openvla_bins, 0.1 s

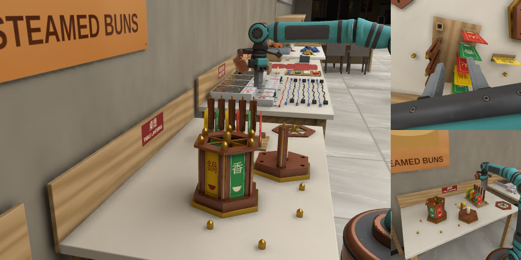R 274 -196 1691, 0 96 29, 15 28 -95, 38. Camera 580, 0 -96 -29

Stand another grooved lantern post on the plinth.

127 128 139 128 145 133 88
